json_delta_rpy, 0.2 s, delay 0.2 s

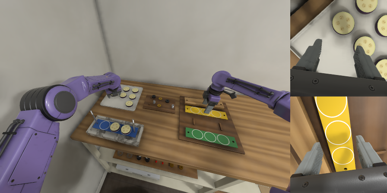R 574 -409 927, 0 0 -100, -95 30 0, 66. L 733 186 918, 43 17 -88, 37 -93 0, 64. Base. Head -3 43. Camera 133 -5 1447, 73 -4 -68, -5 -100 0

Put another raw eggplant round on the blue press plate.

{"left": {"position": {"x": 8.4, "y": 2.8, "z": -0.9}, "rotation": {"roll": 0.6, "pitch": -1.2, "yaw": -2.2}}}
